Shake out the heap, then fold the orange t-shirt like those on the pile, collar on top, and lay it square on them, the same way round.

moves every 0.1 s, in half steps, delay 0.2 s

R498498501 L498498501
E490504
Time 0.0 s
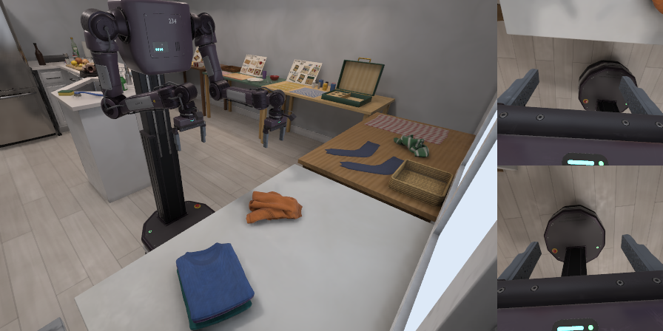C530 R442614481500600500430500429110e358581507 L532627520500600500430500429110e462578574

E465514
E434526
E411535
E408536
E426529
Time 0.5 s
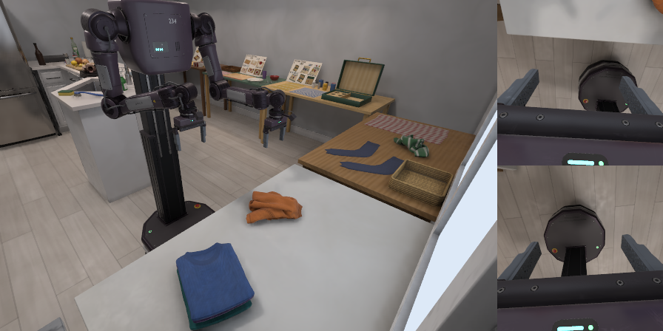C530 R442614481500600500430500429110e358581507 L532627520500600500430500429110e462578573

E456517
hold
hold
hold
hold
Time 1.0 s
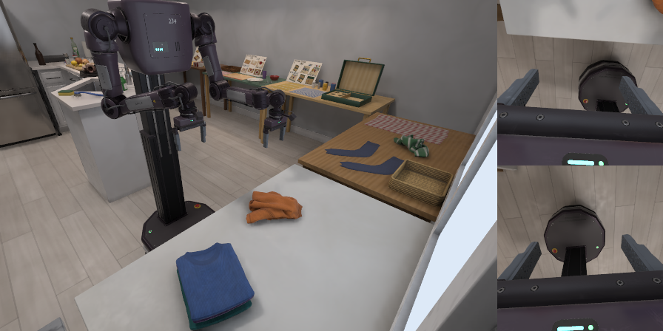C530 R442614481500600500430500429110e358581507 L532627520500600500430500429110e462578573

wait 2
B501501500
B507504500
B516508500
B526512500
B534517500
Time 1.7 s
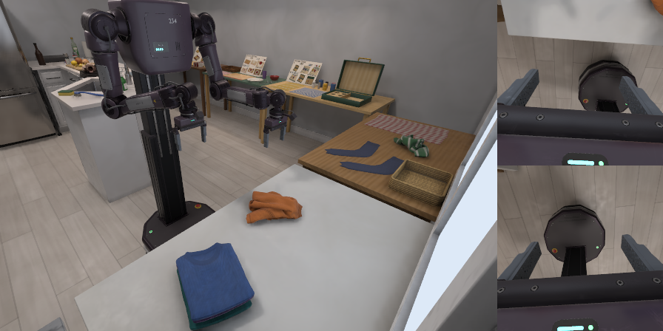C530 R442614480500600500430500429110e359581507 L533627520500600500430500429110e463578573

B541520500
B545522499
B546523499
B546523500
B545523500
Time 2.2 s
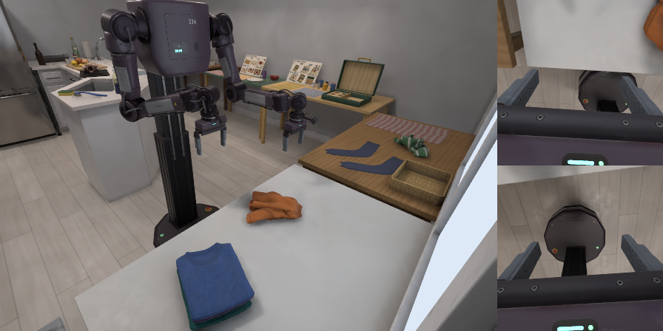C530 R467614472500600500430500429110e380581500 L557628511500600500430500429110e484577566

B541521500
R496500501 B535518500
B528514500
B520510500
B511505500
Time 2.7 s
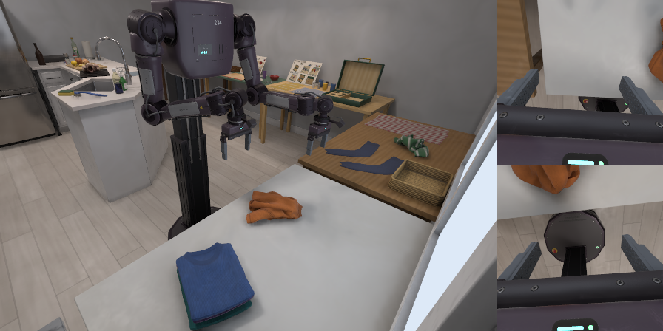C530 R491614465499600500430500429110e405581492 L582628503499600500430500429110e509578558

hold
hold
hold
hold
hold
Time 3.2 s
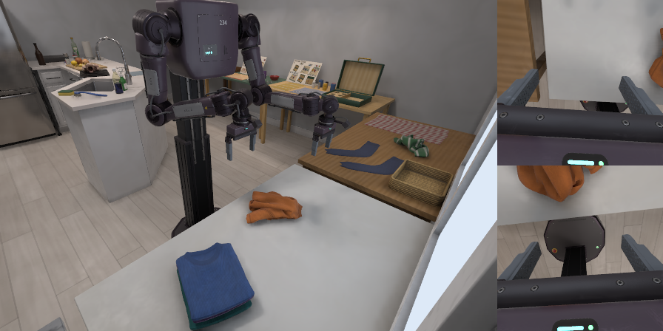C530 R494614463500600500430500429110e410581490 L584627502500600500430500429110e515578556

hold
hold
hold
hold
hold
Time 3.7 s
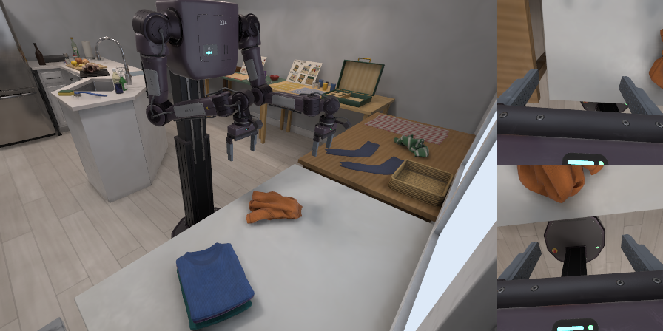C530 R495614463500600500430500429110e411581490 L585627502500600500430500429110e515578556

hold
hold
hold
hold
hold
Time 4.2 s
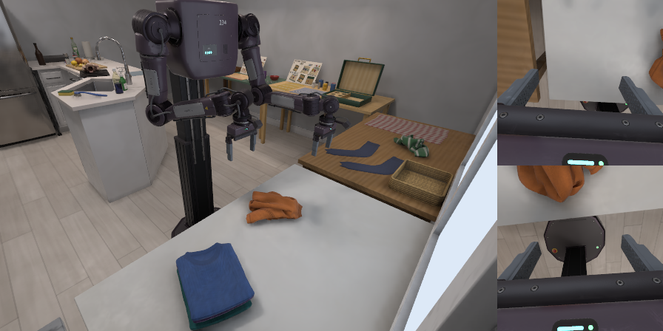C530 R495614463500600500430500429110e411581490 L585627502500600500430500429110e515578556

B502500500
B509500500
B521500500
B531500500
B536500500
B535500500
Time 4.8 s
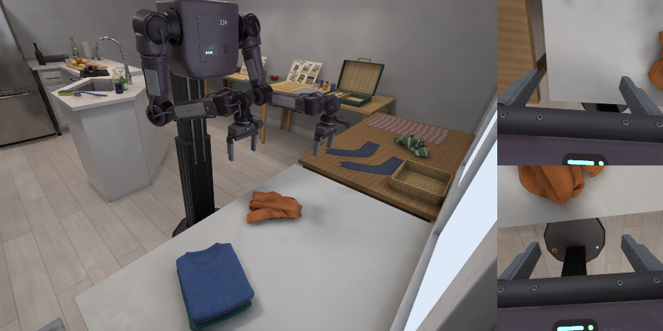C530 R496613462500600500430500429110e414581487 L586627501500600500430500429110e518578553

B527500500
B514500500
hold
hold
hold
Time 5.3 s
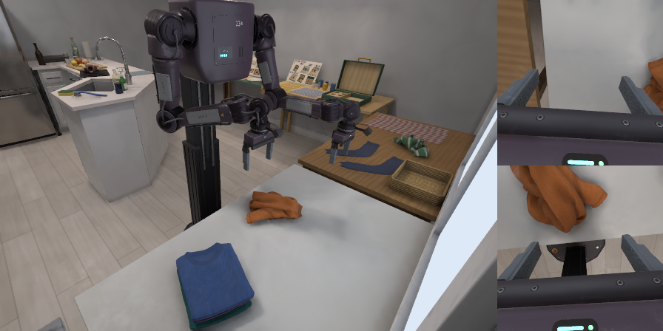C530 R511614448499600501430500429110e425581475 L601628487499600501430500429110e529578542

hold
hold
hold
hold
hold
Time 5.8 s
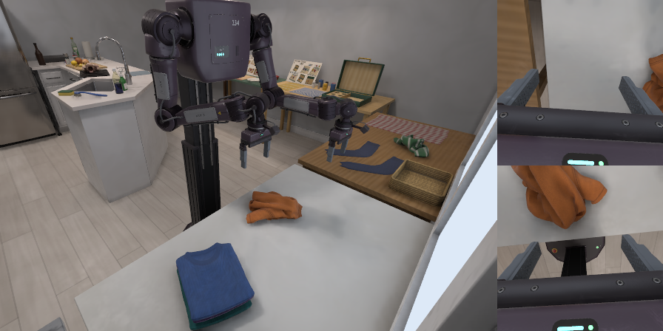C530 R509614449500600500430500429110e425581476 L599627488500600500430500429110e529577542

hold
hold
R499504499 L499504499
R501518499e506518500 L500516497e503516494
R500530500e506534500 L500530500e503532497
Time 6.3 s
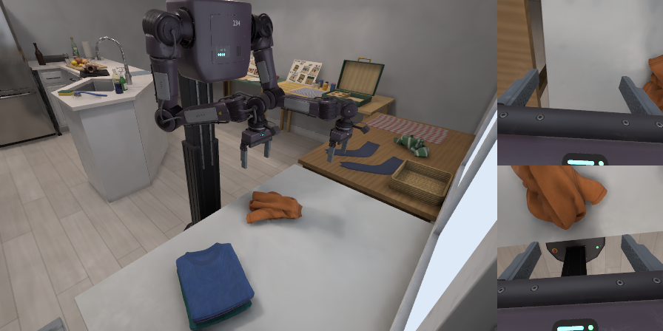C530 R509614450500600500430500429110e425581476 L599627488500600500430500429110e529578542

R497534500e504540499 L499534501e504538499
R497524500e504530499 L497524503e503528497
R496510501e504514499 L496508501e503512497
hold
hold
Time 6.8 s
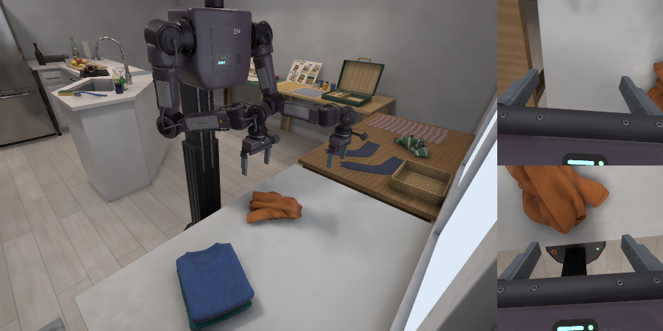C530 R509621449500600500430500429110e425589476 L599635488500600500430500429110e529585542

hold
hold
L499500501
L500500503500500497500
L503502506501500493500
L504506507502500487500e491506517
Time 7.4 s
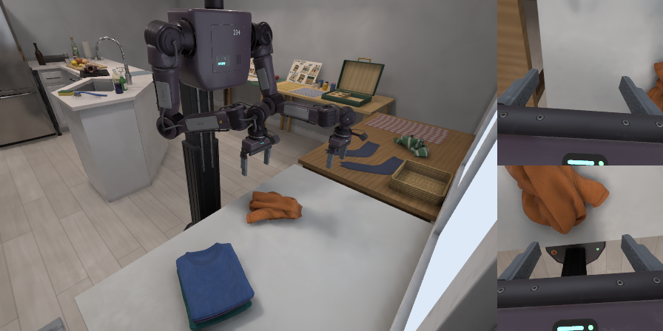C530 R509621449500600500430500429110e425589476 L599635488500600500430500429110e529585542

L506508509503502483500e486508528
L501508507500502480500e484508535
L496508501496502479500e481506538
R499500501 L486510494492506477500e478506544
L473510487488508479500e477506548
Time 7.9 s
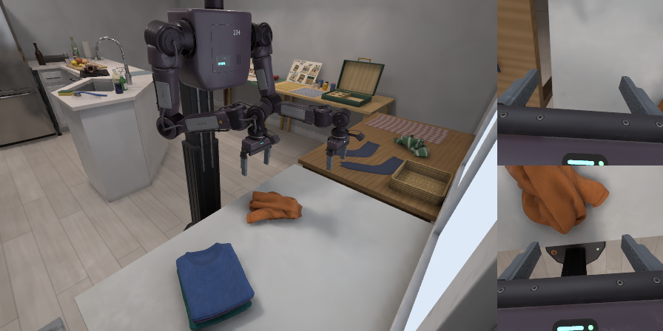C530 R509621449500600500430500429110e425589476 L601637490512599502430510429110e526587549

L456510478483510486500e475504549
L441508477480510491500e475500549
L424510476477512497500e475498549
L411510478477512505500e475496546
L403508483479512510500e477494539
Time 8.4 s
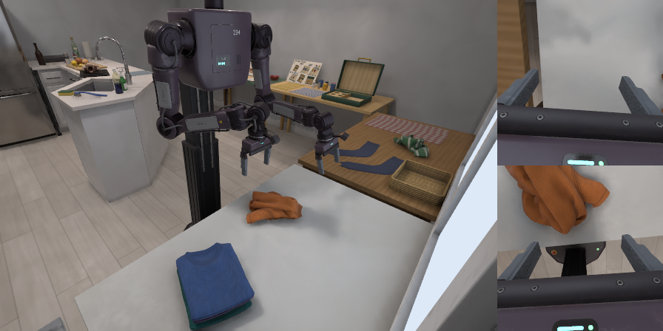C530 R509621449500600500430500429110e425589476 L592640485528595488427513433110e519588563

L403504489481512513500e480494537
L408504495484510515500e481494529
L422502500490508515500e486494520
L441502505493506513500e490496513
L465500504496504507500e494500506
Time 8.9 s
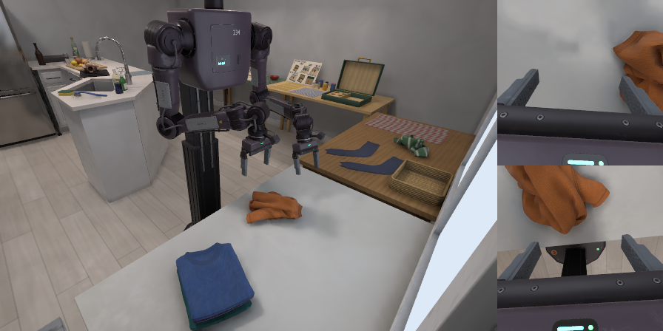C530 R509621449500600500430500429110e425589476 L566642481517593467419494441110e514586576

L484500501e499502499
Le500500494
hold
hold
L499498501500500500500
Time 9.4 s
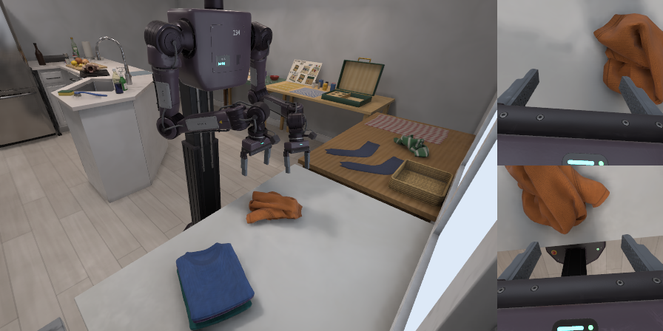C530 R509621449500600500430500429110e425589476 L557642482510593464418487444110e512585578

R499502496499498499500
R500508483494492497500
R502518467487484493500e490500493
R506526452482474490500e482498490
R506532446479464487500e476496484
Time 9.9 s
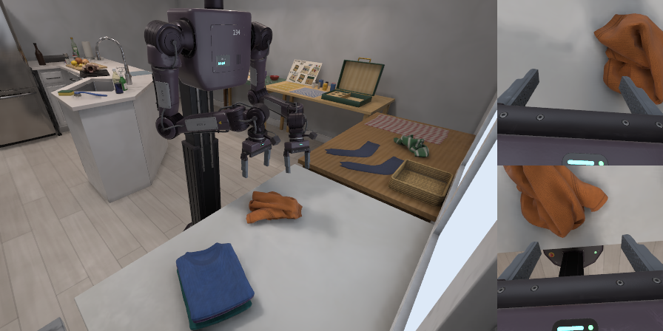C530 R509623447502600497433499426110e425589475 L558642482510593464418487444110e512585578

R506536446479456484500e471496481
R505538456482452484500e469496480
R502536467487450484500e469494480
R495534483493452484500e471494481
R487530496499456487500e472494483 L499500501
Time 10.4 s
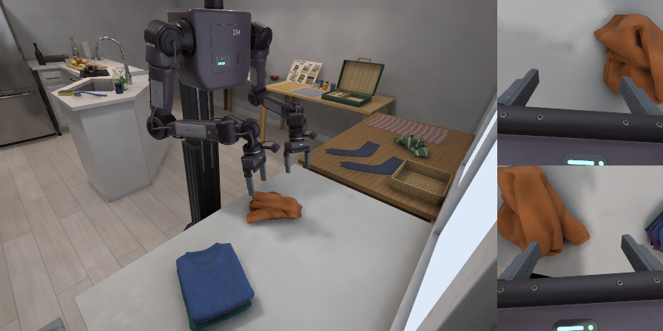C530 R512633433519597483466490407110e418588471 L558642482510593464418487444110e512585578

R486524503500464492500e479494487
R487516507501474493500e486496491
R491508506501484496500e494498494
Re501500499
hold
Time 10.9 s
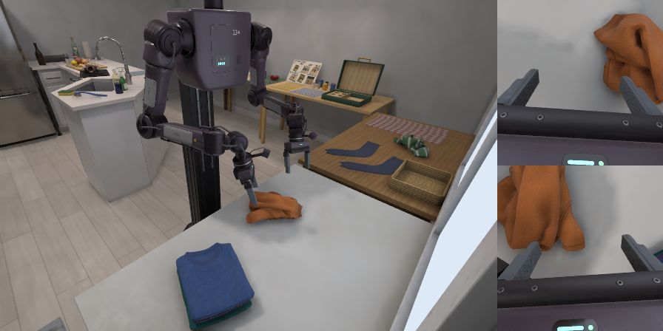C530 R509640432533594491498491400110e410586467 L557642482510593464418487444110e512585578

R499498501
hold
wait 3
R497498503
hold
hold
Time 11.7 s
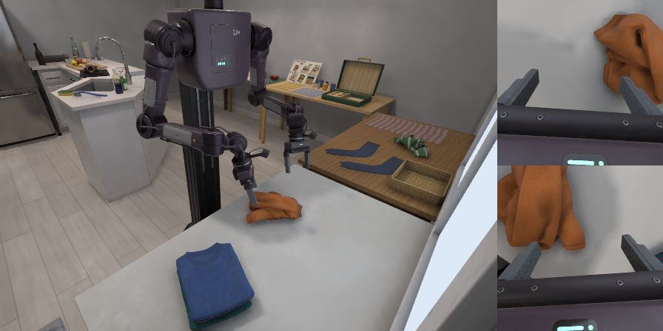C530 R508640432533594491500491400110e410586467 L557642482510593464418487444110e512585578

hold
R499500501501498501460 L501500496501510499460
R499500501501496501460 L507500490501520499460
R500500500501496501460 L510500487503524497460
R500502500501496501500 L509502486503526497460
R499504501501494501500 L507504485503528497460
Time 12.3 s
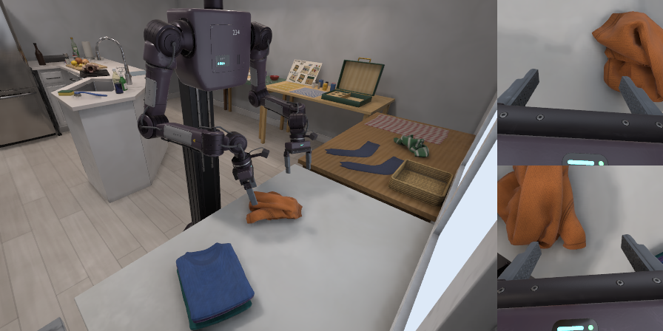C530 R508640432533594492501492400110e411587467 L558642481508593464414488450105e513586576

R499504501500494503460 L506504483503530497470
R500504500500494503462 L506504483503530497500
R501506501503494503500 L504506482503532497500
R500508500503494503500 L503508480504534496500
R500510500501494501500 L503508480503534494500
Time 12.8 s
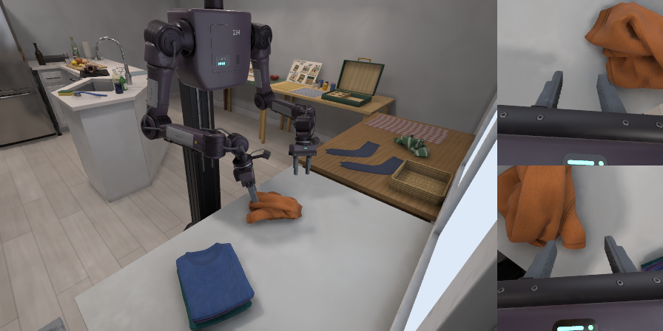C530 R509641432531595495506493400057e414587467 L561644476501594465403492475046e521587568

R500512500501494501500 L503510480503534494500
R500512500500494503500 L500512480504534496500
R500512500501494504500 L499512479503534497500
R501514499503494503500 L499512479503536497500
R503514500501494501500 L499514479504536496500
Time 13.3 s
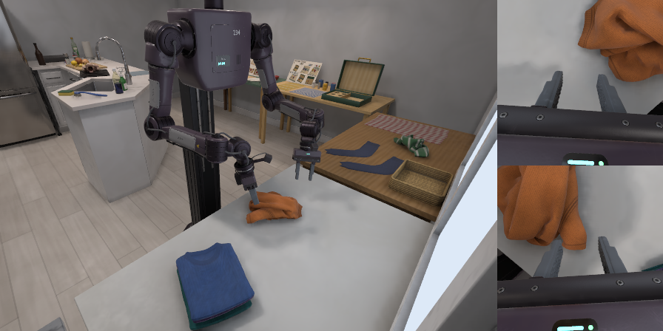C530 R509644432529596498512495401048e417588466 L562647470494595470400497508046e531586560

R500516500501494501500 L497516480503534494500
R500516500501494501500 L495514480501532496500
R501516499500494503500 L496514482503532497500
R503518500501494504500 L493518482504532496500
R504520501503494506500 L493522482504530496500
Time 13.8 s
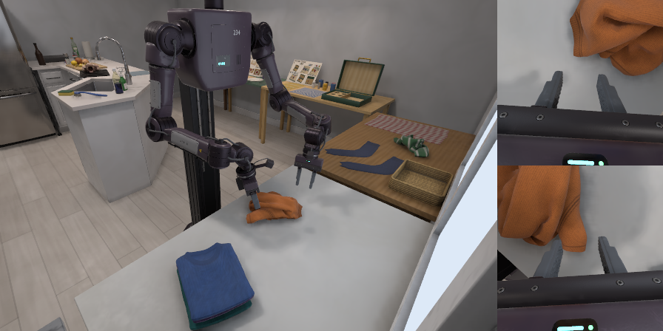C530 R510649431527596502519497402048e419588463 L562651464488596475409499541046e539583551

R506524503501494504500 L493524482503528497500
R506528503501494504500 L490526481503526497500
R506526503501494504500 L487526484503524497500
R504522504500494503500 L490522487503520497500
R503512503 L493512493501512499500
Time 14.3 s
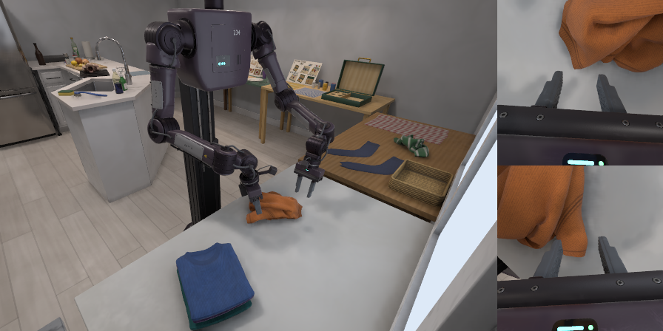C530 R512656431522597505524499403048e423587460 L560658458485597483424500565046e544579541

hold
R499498501500500500500
L500498503
R499500501
R501508501 L499506499
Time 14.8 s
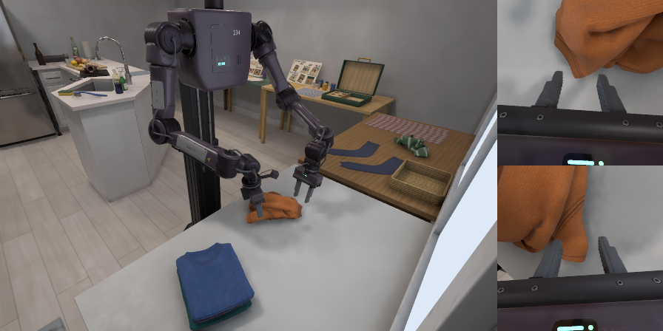C530 R512659432520598506527500404048e424587458 L559661456484598486431500573046e545578537

R503516503 L496512499
R503520503 L496516499
R504522504 L496518499
R506524506 L496520499
R504524504 L494520497
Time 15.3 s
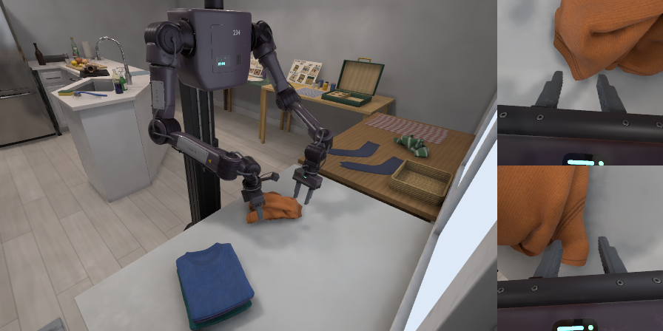C530 R513662432520598506527500404048e424587457 L558664456484598486431499572046e544577536

R504524504 L494520497
R504524504 L496520499
R504520504 L497518500
R501516504 L497514500
R501510504 L496506501
